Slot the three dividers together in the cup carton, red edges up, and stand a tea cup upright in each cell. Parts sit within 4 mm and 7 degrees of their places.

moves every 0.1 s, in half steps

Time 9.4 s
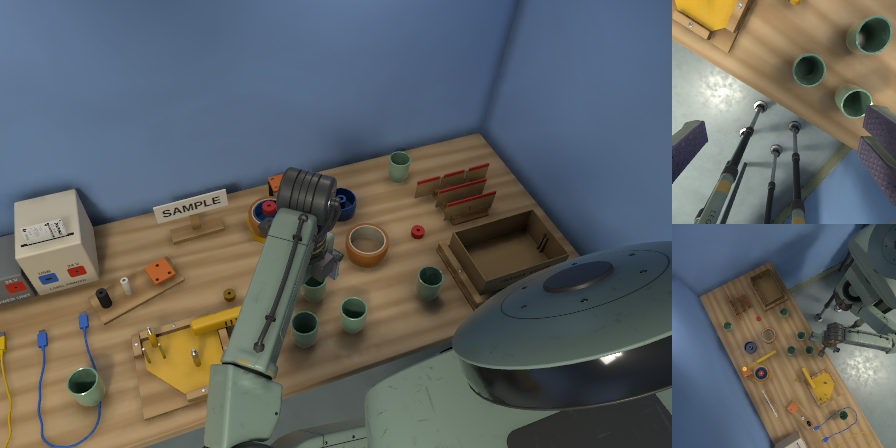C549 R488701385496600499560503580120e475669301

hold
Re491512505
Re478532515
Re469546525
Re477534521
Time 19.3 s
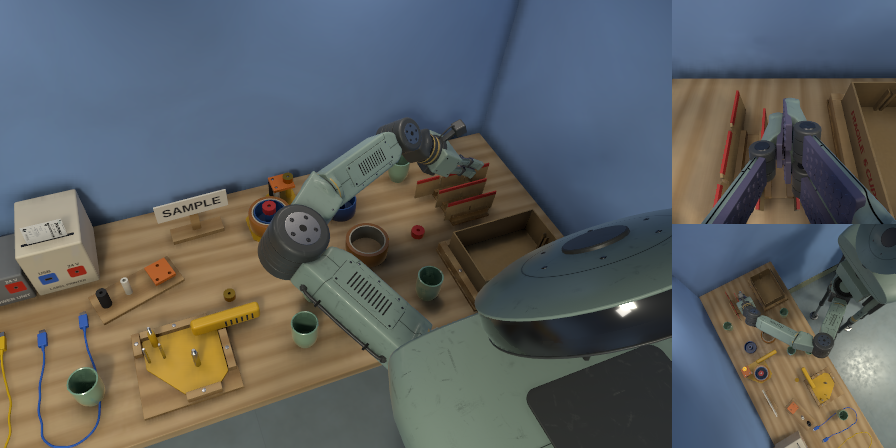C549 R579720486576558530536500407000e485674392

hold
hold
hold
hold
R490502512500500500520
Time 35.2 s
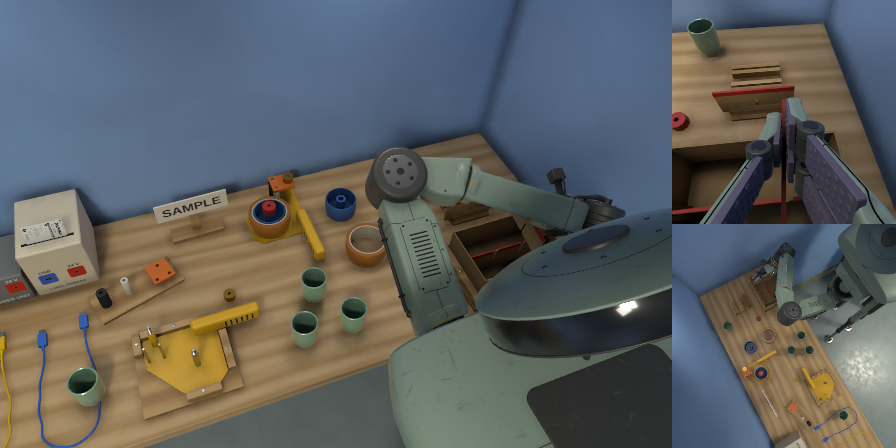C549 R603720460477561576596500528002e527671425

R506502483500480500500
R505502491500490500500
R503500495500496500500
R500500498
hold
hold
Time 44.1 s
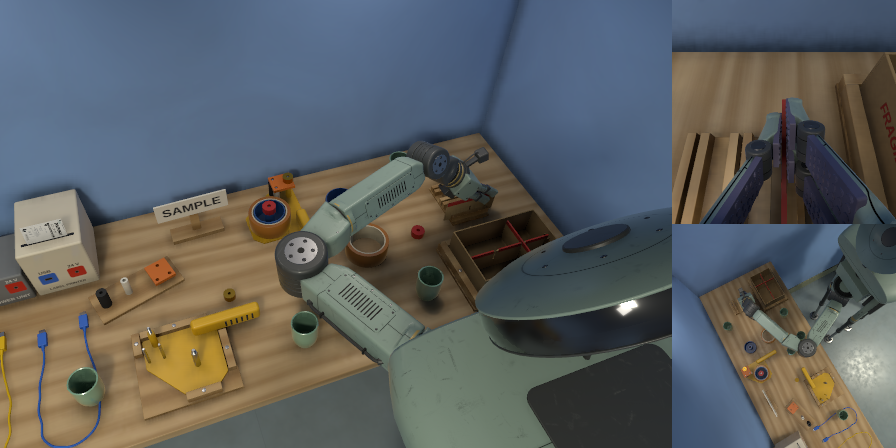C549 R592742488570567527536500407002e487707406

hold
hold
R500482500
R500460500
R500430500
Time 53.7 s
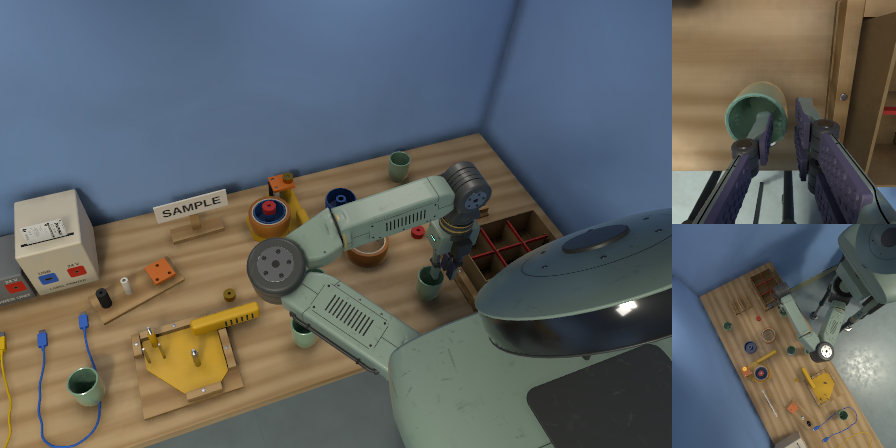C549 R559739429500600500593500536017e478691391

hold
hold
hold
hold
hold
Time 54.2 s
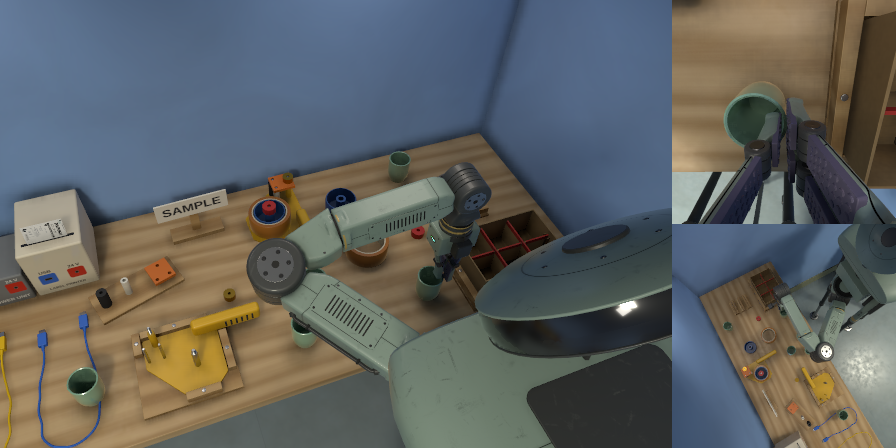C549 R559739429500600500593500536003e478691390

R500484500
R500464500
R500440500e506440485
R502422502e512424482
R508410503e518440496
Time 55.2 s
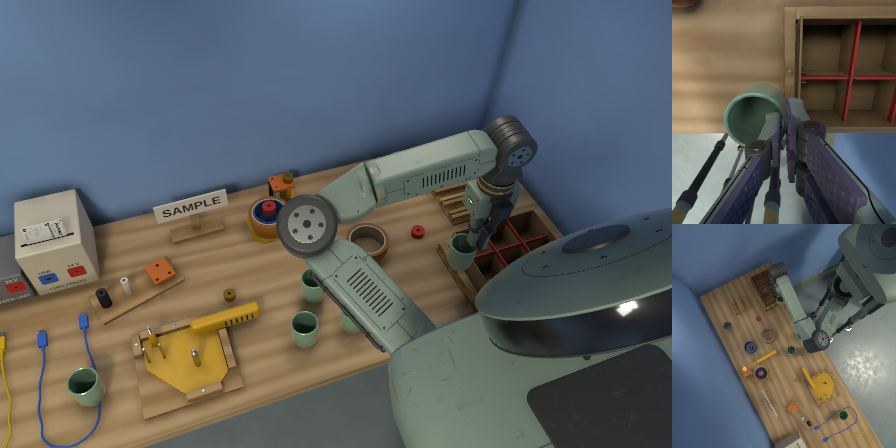C549 R575715432500600499593501535003e492672401

R583508517e562484554
R566506513
R546504510
R527502506
R512502502
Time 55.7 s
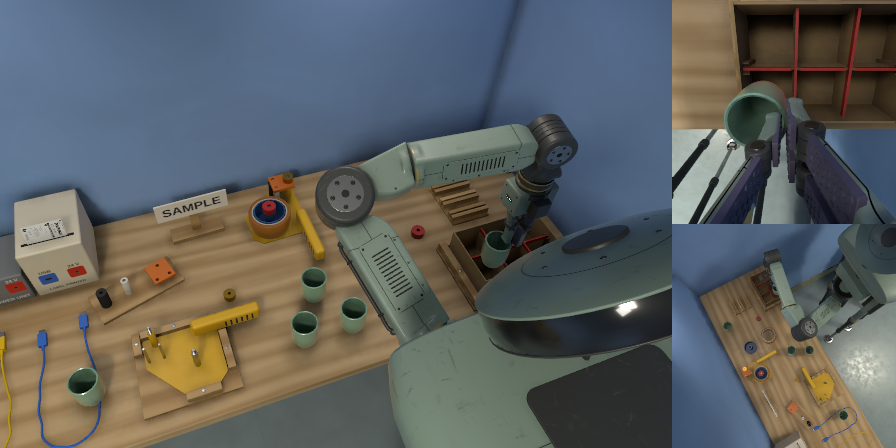C549 R591716435500600500593500536003e505668411

hold
hold
hold
R500516500
R500536498
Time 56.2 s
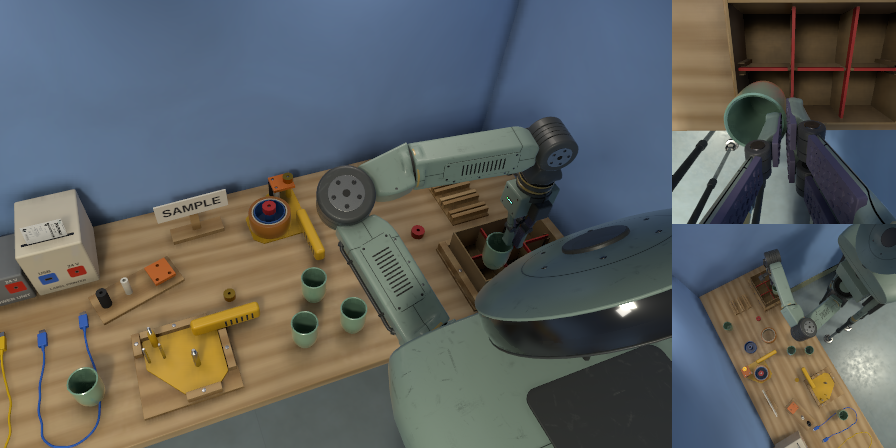C549 R591719435500600500593500536003e505669411

R500556498
R500564500
R500562500
R500554500
R500536500e495520507
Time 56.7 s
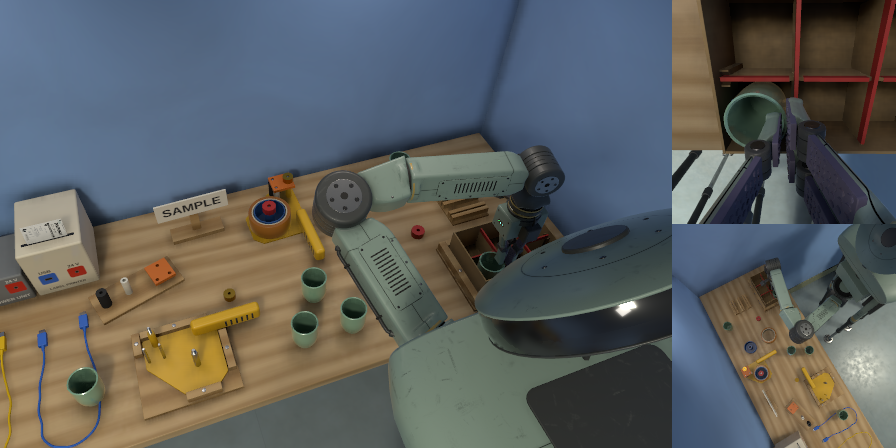C549 R591735435500600500593500535003e504674413

R500518500
hold
R500502500
hold
hold
R500500500
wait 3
R500500500500500500510
R500500500500500500503
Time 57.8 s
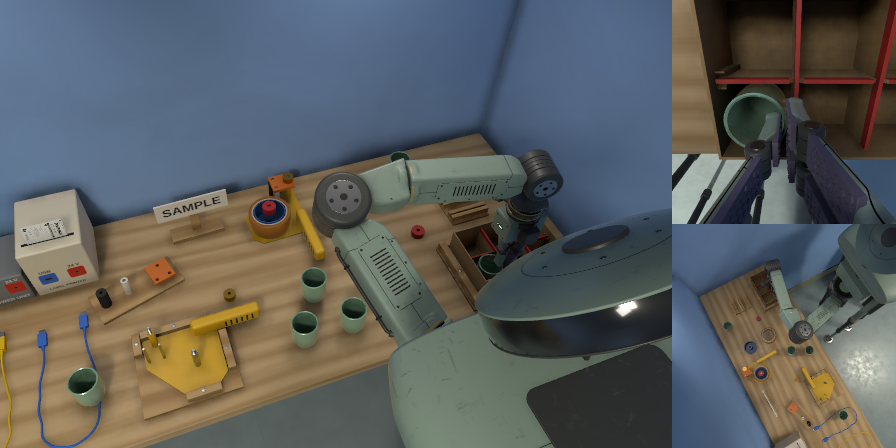C549 R591736435500600500593500536003e504676414

R500494500
R498478500
R488464498500500500512
R459460496
R430466494
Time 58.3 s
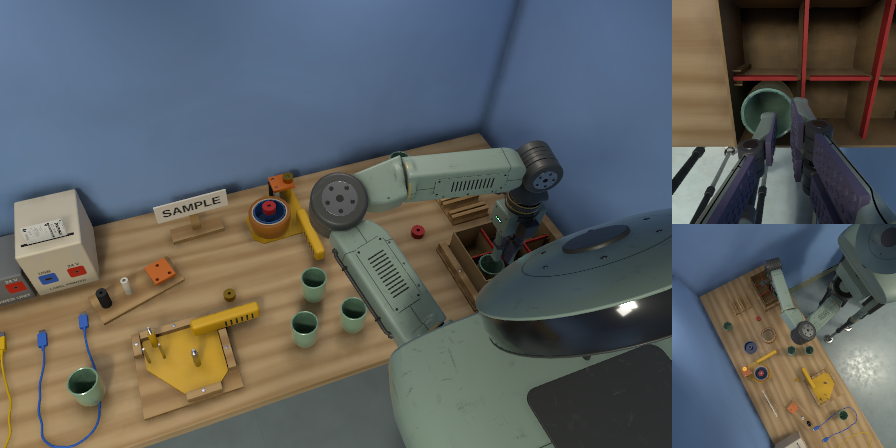C549 R587729435500600500593500535015e500674410

R410482490
R400496490e423528430
R396502490
R393502489
R395502488
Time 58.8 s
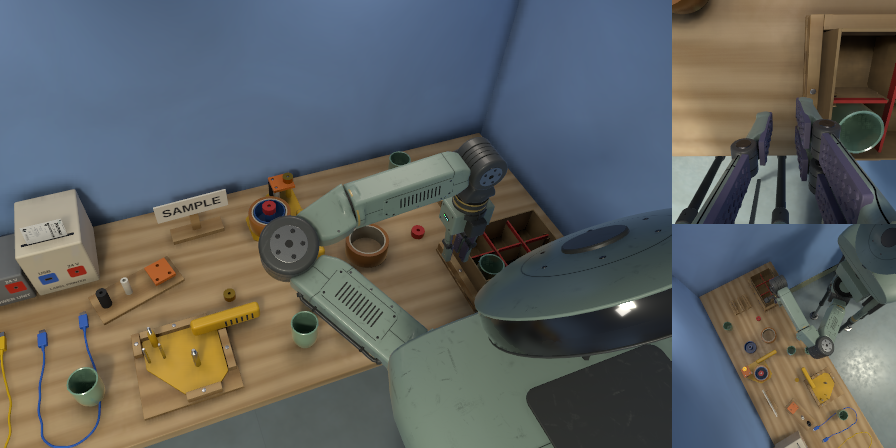C549 R561727432501600500593499536020e481680390

R398502490
R396500490e458506405
R396500490e466498402
R396500490e474496405
R396502490e483490405
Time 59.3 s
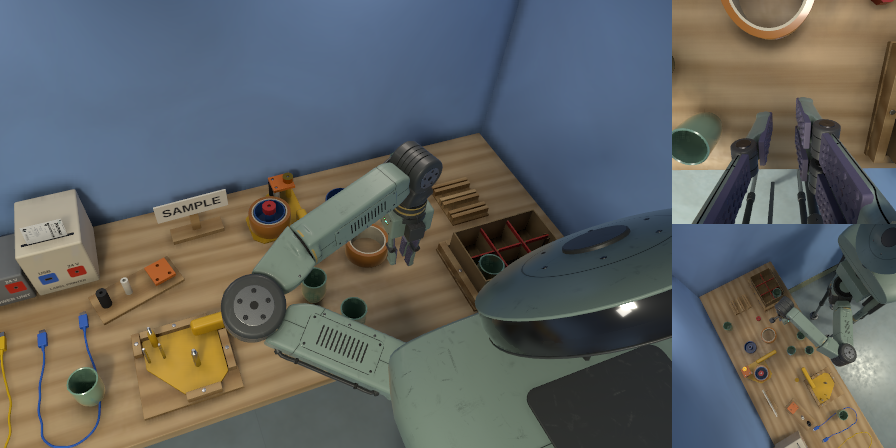C549 R532727429501600500593499535020e470683365

R396502490e488496415
R398502490
R398506490e496498430
R408512491e502490439
R426524492
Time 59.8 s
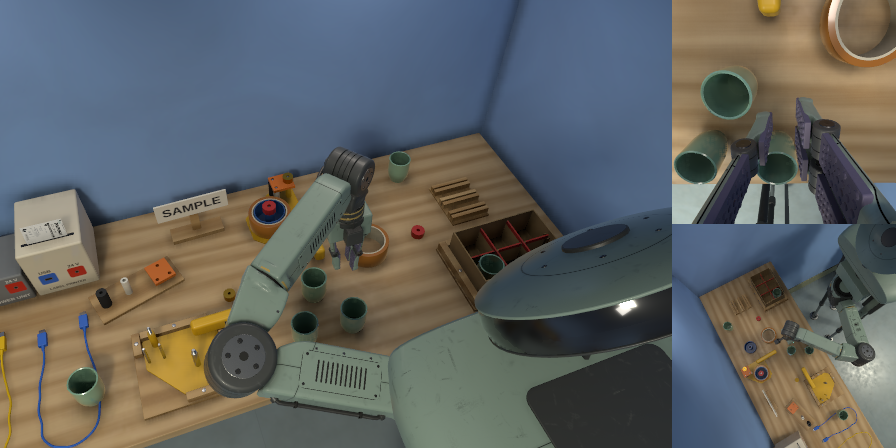C549 R505729426501600500593500535020e469683345

R451532495
R471526498
R488514500
hold
R500502500
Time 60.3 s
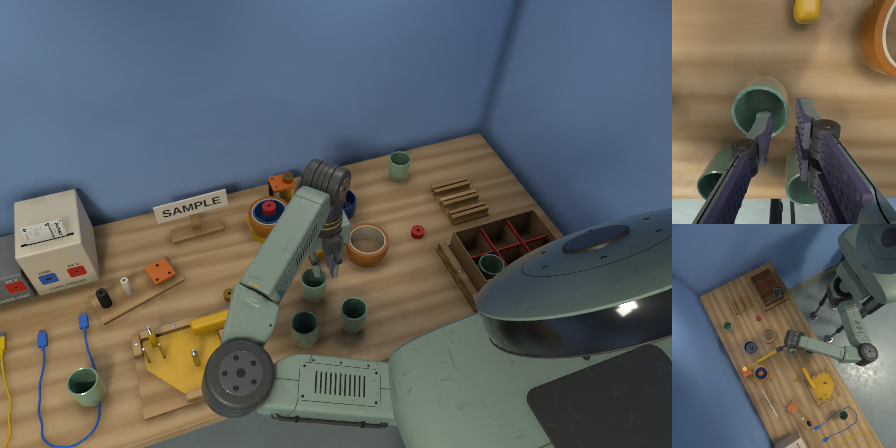C549 R497734425500600500593500535020e468686341

hold
hold
R500516502
R501530504500500500480
R503524504
R502510502
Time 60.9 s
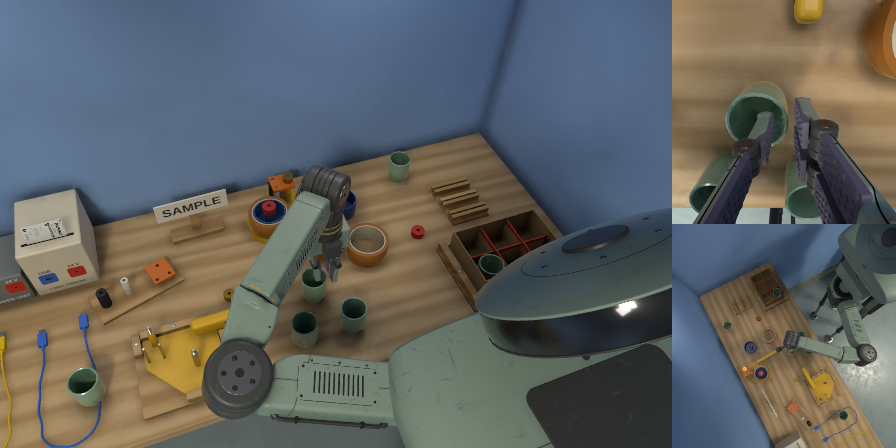C549 R497739426500600500593500536015e468688341

R500502500
hold
hold
hold
hold
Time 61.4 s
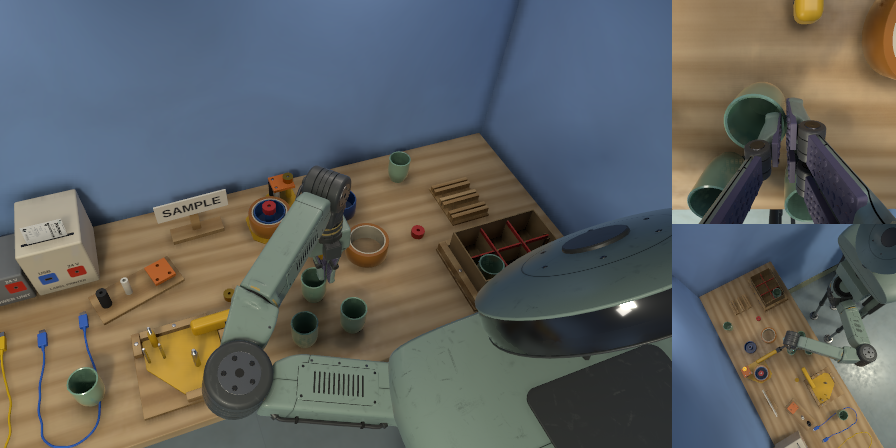C549 R497739426500600500593500536003e468688341

R500482500
R500462500
R500436500
R502418500
R512408502
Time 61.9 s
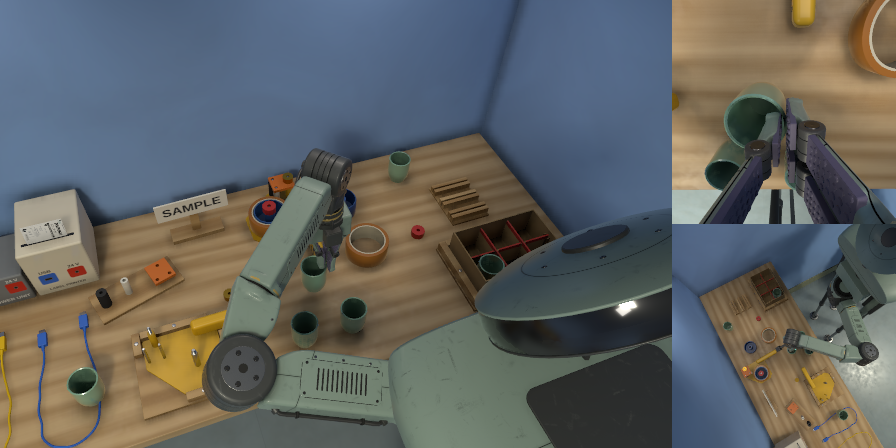C549 R497726426500600500593500536003e469682342

R527414508
R557444518
R582480525
R597498529
R599504527
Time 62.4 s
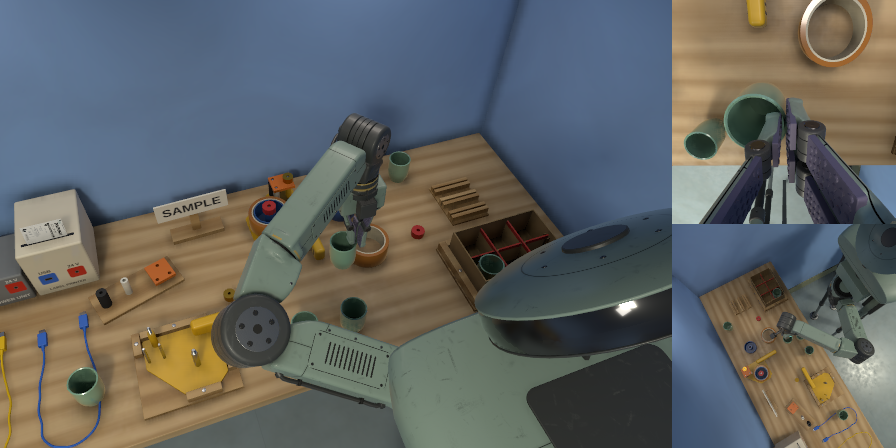C549 R515714431499600499593501535003e473671353

R597504527
R597504529e515498579
R599504528e517512593
R595504527e526500585
R595502527e532500586
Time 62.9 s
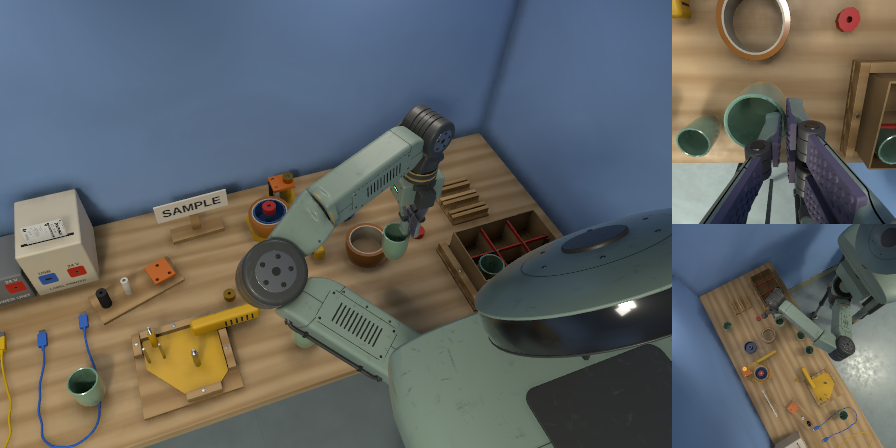C549 R541715439500600499593501535003e479668375

R597502529e537510592
R599504528e547502588
R599504528e554494581
R599502528e556508585
R595502527e560512580
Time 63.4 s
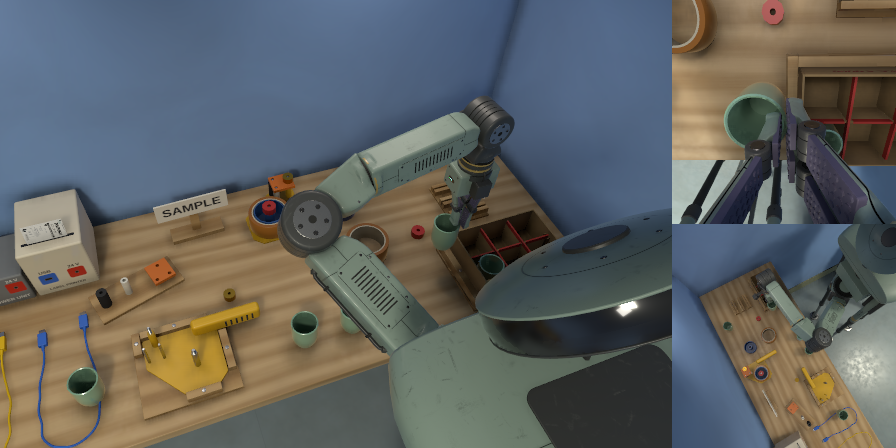C549 R568716446500600499593501536003e492669400

R586504524e560502564
R572502520
R546500514
R527500508
R513500504
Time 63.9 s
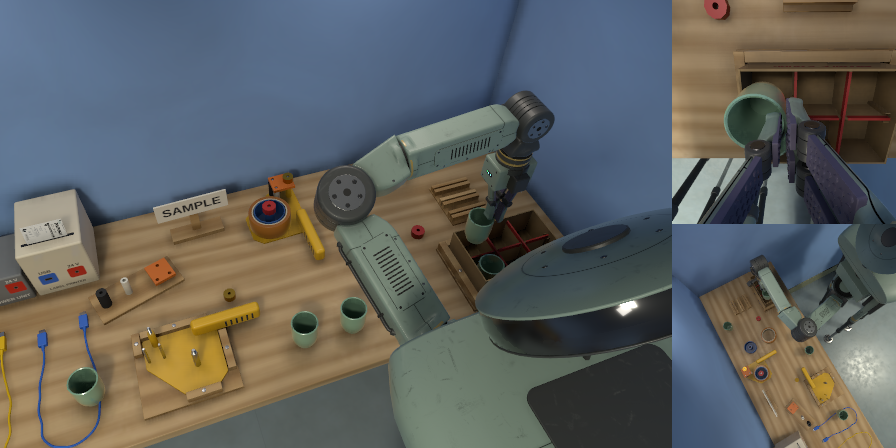C549 R585716451500600500593500536003e505668411

hold
hold
R500518500
R500538500
R500554500
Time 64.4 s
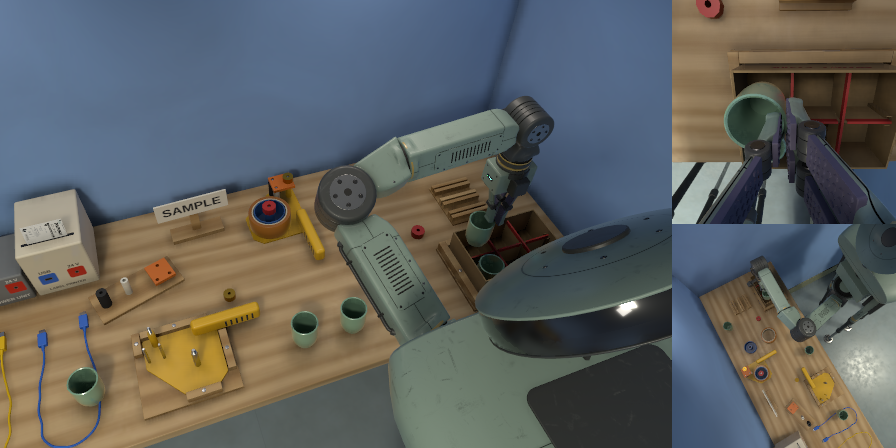C549 R585721451500600500594500535003e505670412

R498562500
R500562498
R500552500
R500536500
R500520500
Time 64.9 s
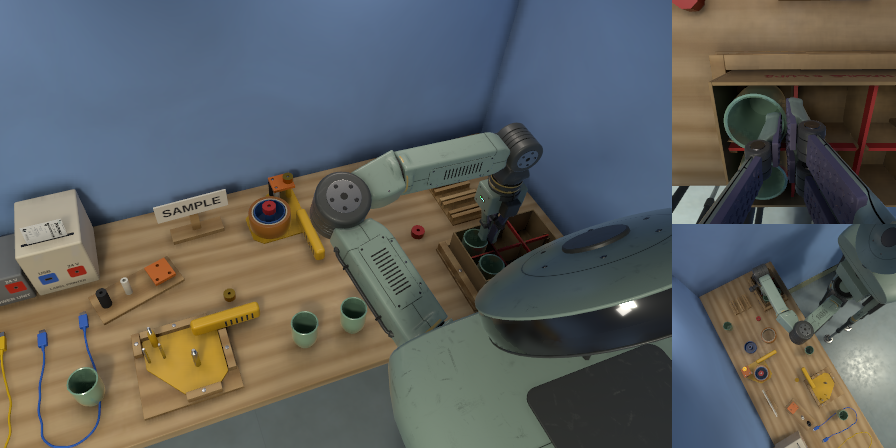C549 R585735451500600500593500536003e503676414

R500508498
hold
hold
hold
R500502500500498500510
R500502500500498500503
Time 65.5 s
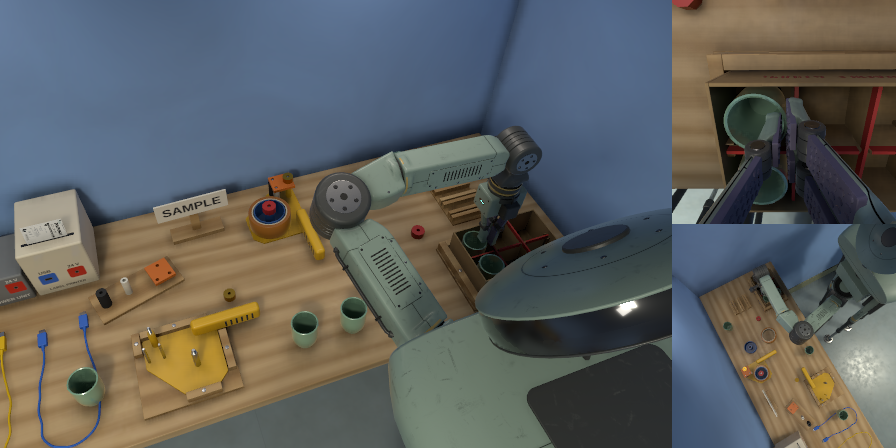C549 R585736451500600500593500536005e503676414

R500492500
R500474500
R487462492500500500512
R462458477e469490468
R440468462e449498451
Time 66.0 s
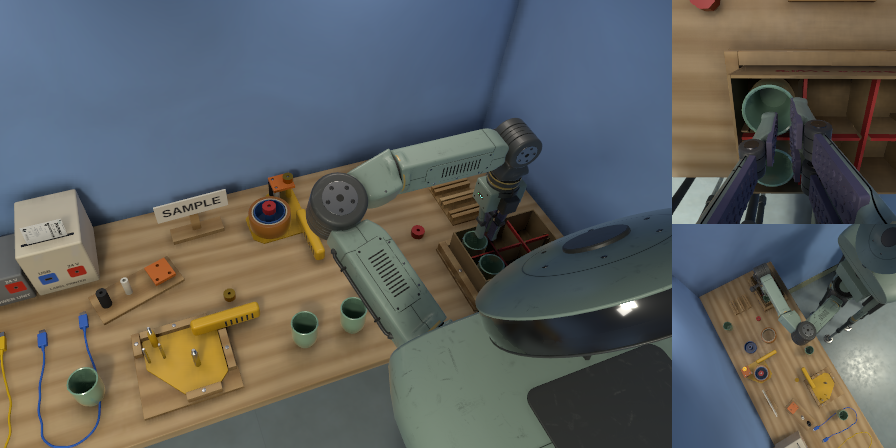C549 R582729449500600500593500536014e500674410

R425484452e435504437
R418498447
R416502445
R413502444
R416500445
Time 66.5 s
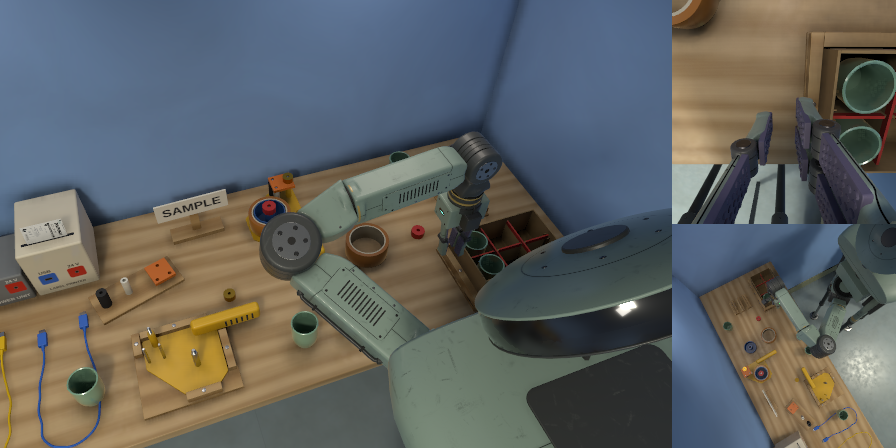C549 R559727435500600501593500536020e482676389

R416502445e444530407
R413502444e450534402
R413500444e457530395
R416500445e471504381
R416504447e481504377
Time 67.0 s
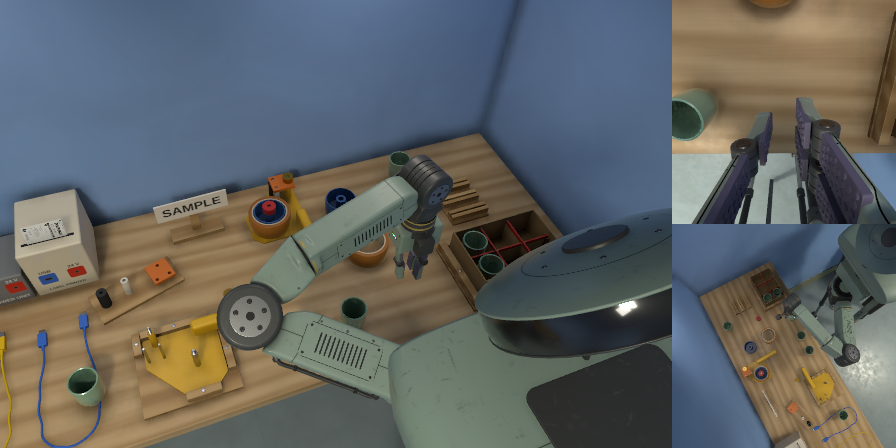C549 R536728419500600501593499536020e470683360

R418508447e491504378
R429518453e499504391
R444530463e500514417
R464530477
R478522489
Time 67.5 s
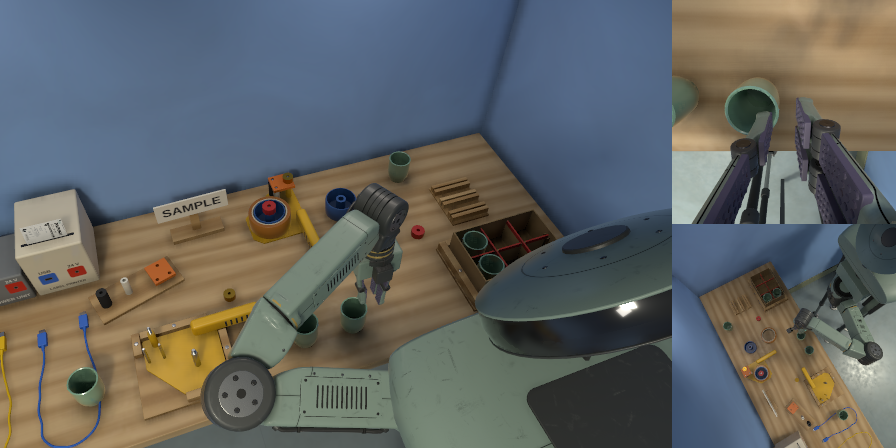C549 R519733408500600500593500536020e469687334

R491512495
hold
hold
hold
R500516502
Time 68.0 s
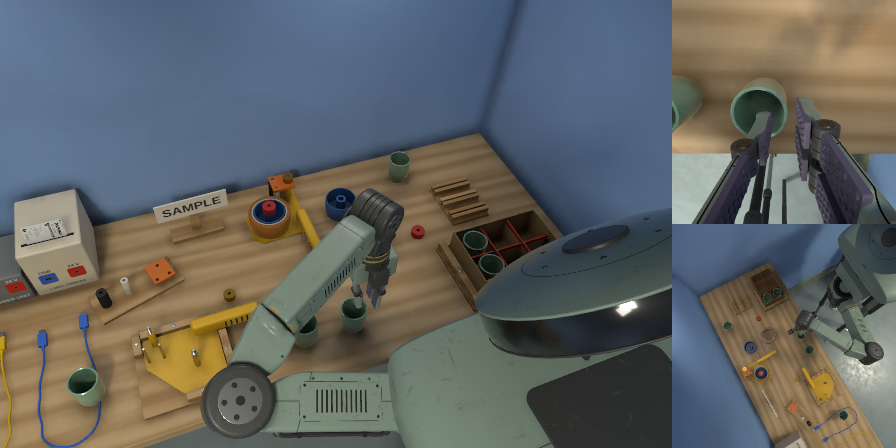C549 R518735407500600500593500536020e469688333

R500530502500500500480
R500524502
R500510500
hold
hold
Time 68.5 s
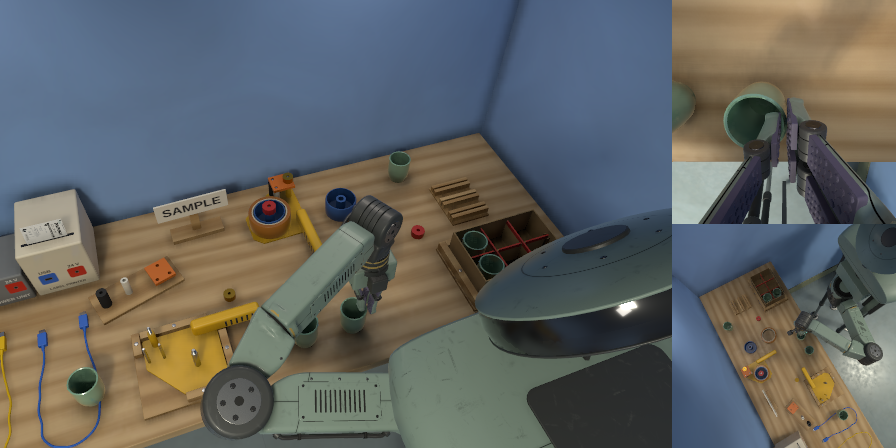C549 R518739408500600500593500536004e468690333

R500482500
R500460500
R500434500
R502414502
R515406506
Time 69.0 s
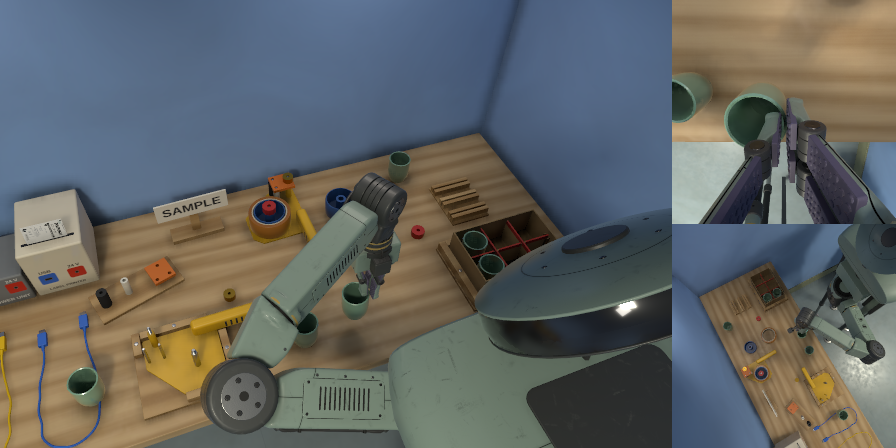C549 R519723408500600500593500536004e470683334

R532416512
R562448524
R585482532
R598500537e519456592
R600504538e516482613
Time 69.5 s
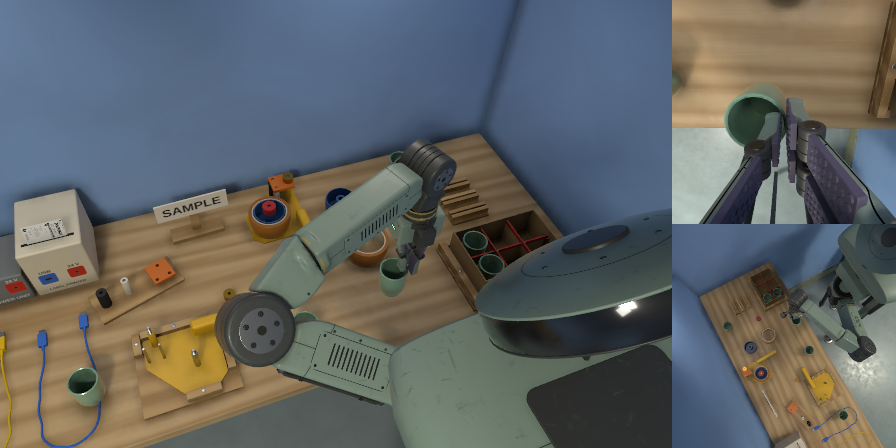C549 R539714415499600500593501536004e474668351

R600504538e516504629
R600504536e528502625
R600504536e539500622
R600504536e551498616
R598504537e556506613
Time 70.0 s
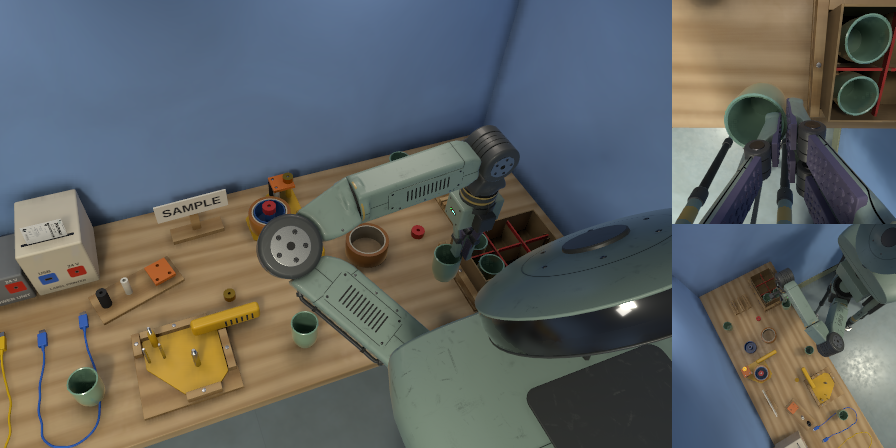C549 R566715426499600499593501536004e484667385

R596504537e563508604
R598504537e572502593
R600504538e580512594
R600504538e580512584
R598504537e584498567
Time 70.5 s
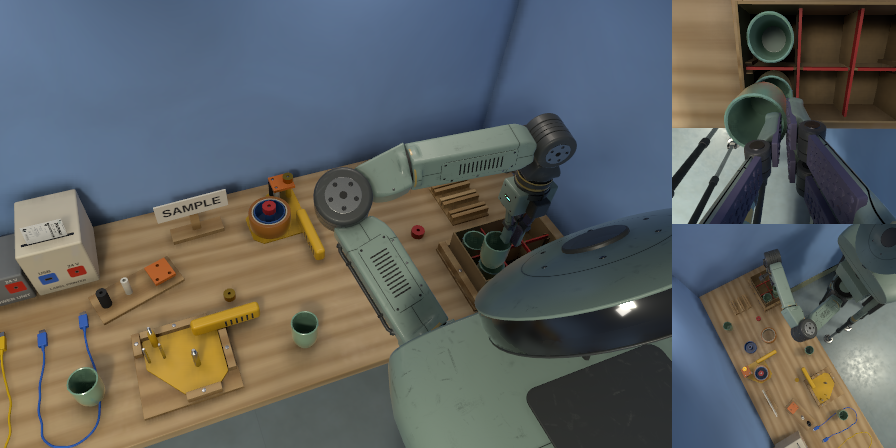C549 R593716436500600499593501536004e504669411

R590502534e580490549
R573502528e566492535
R549502519e544506528
R530500512e525514521
R513500506
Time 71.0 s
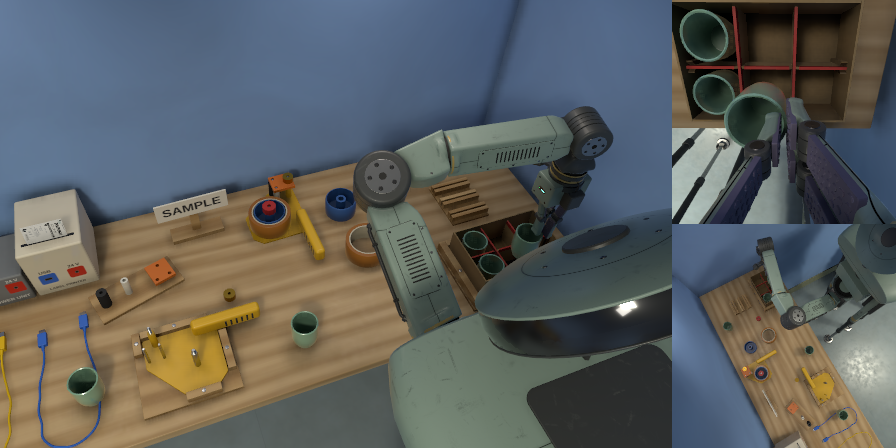C549 R607716441500600500593500536004e520669421

hold
hold
hold
R498518500
R498538500
R498556500
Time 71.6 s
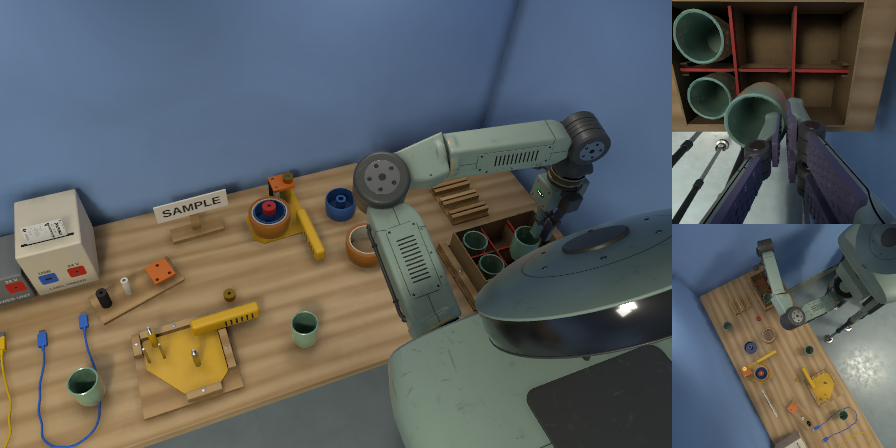C549 R607720441500600500593500536004e520671422

R500562500
R500560500
R500554498
R500536500
R500520500
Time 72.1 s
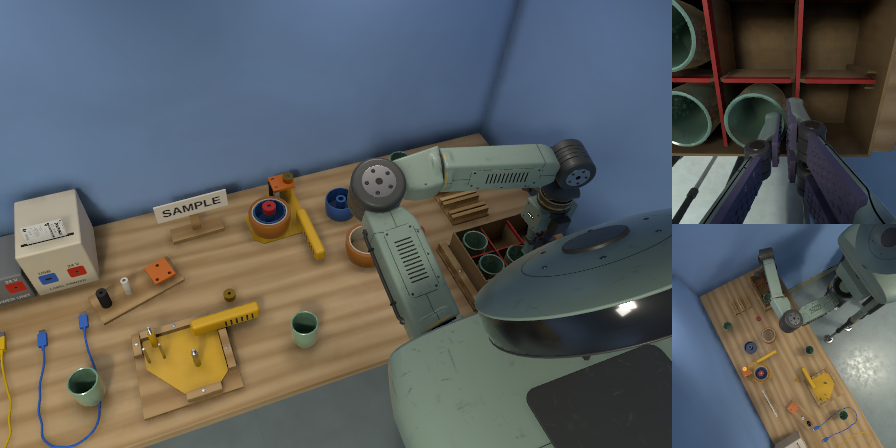C549 R607735441500600500593500536004e519677424

hold
hold
hold
R498502500500500500510
R498502500500502500503
